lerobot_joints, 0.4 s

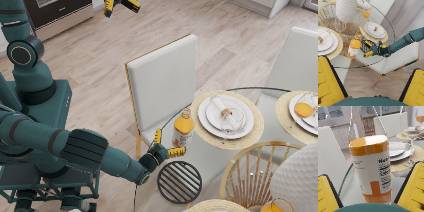R joints 21 62 2 103 113 68 -1, 636 -126 873, 71 70 0, 70 -71 0, 87. L joints 2 -7 -10 117 51 56 92, 466 191 1247, 46 -77 -43, -78 -59 22, 87. Torso joints 97. Camera 533 -663 1740, 5 64 -77, 100 -6 2
{"right_j1.pos": 20.7, "right_j2.pos": 62.1, "right_j3.pos": 1.6, "right_j4.pos": 102.6, "right_j5.pos": 112.6, "right_j6.pos": 68.2, "right_j7.pos": -0.5, "right_grip.pos": 100, "left_j1.pos": 1.8, "left_j2.pos": -6.5, "left_j3.pos": -9.8, "left_j4.pos": 117.4, "left_j5.pos": 51.1, "left_j6.pos": 55.9, "left_j7.pos": 92.1, "left_grip.pos": 100, "t1.pos": 96.8}

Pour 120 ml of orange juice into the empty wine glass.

{"right_j1.pos": 17.5, "right_j2.pos": 66.7, "right_j3.pos": 3.6, "right_j4.pos": 95.4, "right_j5.pos": 115.3, "right_j6.pos": 64.4, "right_j7.pos": 0.7, "right_grip.pos": 100, "left_j1.pos": 1.8, "left_j2.pos": -6.5, "left_j3.pos": -9.9, "left_j4.pos": 117.4, "left_j5.pos": 51.1, "left_j6.pos": 56.0, "left_j7.pos": 92.0, "left_grip.pos": 100, "t1.pos": 96.8}
